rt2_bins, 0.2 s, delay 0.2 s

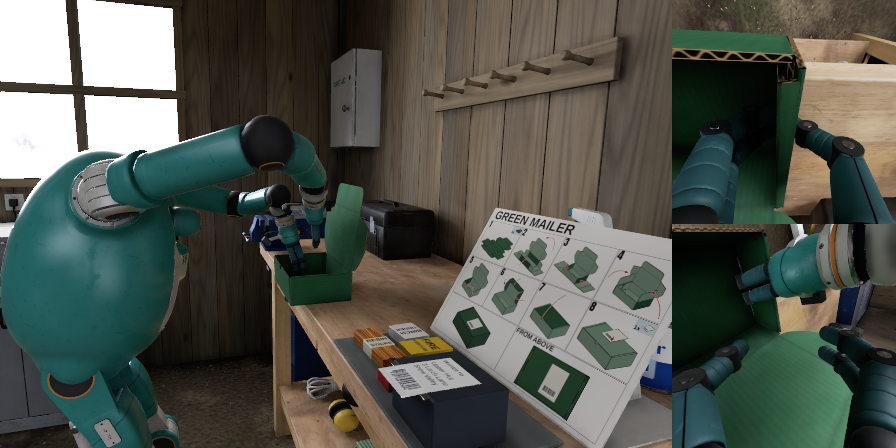R 503 22 164, 20 74 -65, 7 65 76, 73, tips 0 -46 146, 12 44 146, -12 44 147. L 477 107 29, 26 3 -97, 2 100 4, 3, tips 0 8 143, 12 -12 145, -12 -12 145. Base. Camera 186 -1156 375, 31 94 -16, 95 -31 1

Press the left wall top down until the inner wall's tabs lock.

0 135 154 124 168 123 131 109 128 128 128 128 128 128 128 128 128 128 128 128 128 128 128 255 128 128 128 128 128 128 128 128 128 128 128 128
